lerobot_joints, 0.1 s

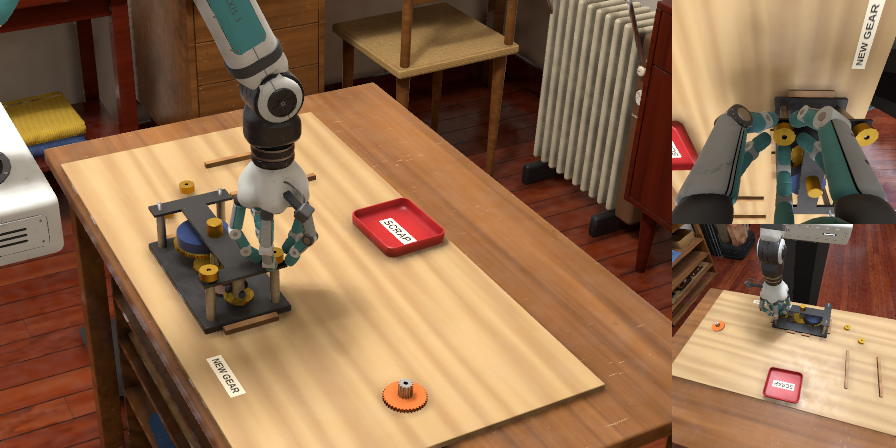R joints 3 31 125 0 24 -129, 475 -23 868, 0 0 -100, -59 81 0, 34, tips 0 -25 146, 23 -8 146, 15 20 146, -14 20 146, -23 -8 146. Torso joints 724. Base. Camera -70 -1248 1748, 39 75 -53, 89 -46 1
{"j1.pos": 3.2, "j2.pos": 31.0, "j3.pos": 125.0, "j4.pos": -0.3, "j5.pos": 24.0, "j6.pos": -129.2, "grip.pos": 21, "thumb_x.pos": 0.0, "thumb_y.pos": -25.1, "thumb_z.pos": 146.4, "index_x.pos": 23.4, "index_y.pos": -7.8, "index_z.pos": 146.4, "middle_x.pos": 14.6, "middle_y.pos": 19.9, "middle_z.pos": 146.3, "ring_x.pos": -14.4, "ring_y.pos": 20.0, "ring_z.pos": 146.1, "little_x.pos": -23.4, "little_y.pos": -8.0, "little_z.pos": 146.5, "t1.pos": 724.2, "forward.pos": 0.0, "left.pos": 0.0, "turn_left.pos": 0.0}

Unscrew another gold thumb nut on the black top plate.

{"j1.pos": 3.1, "j2.pos": 31.0, "j3.pos": 125.2, "j4.pos": -0.6, "j5.pos": 23.7, "j6.pos": -102.8, "grip.pos": 22, "thumb_x.pos": 0.0, "thumb_y.pos": -25.1, "thumb_z.pos": 146.1, "index_x.pos": 24.3, "index_y.pos": -7.5, "index_z.pos": 146.2, "middle_x.pos": 14.4, "middle_y.pos": 19.9, "middle_z.pos": 146.4, "ring_x.pos": -15.1, "ring_y.pos": 20.5, "ring_z.pos": 146.0, "little_x.pos": -23.9, "little_y.pos": -8.2, "little_z.pos": 146.4, "t1.pos": 724.2, "forward.pos": -0.1, "left.pos": -0.1, "turn_left.pos": 0.0}
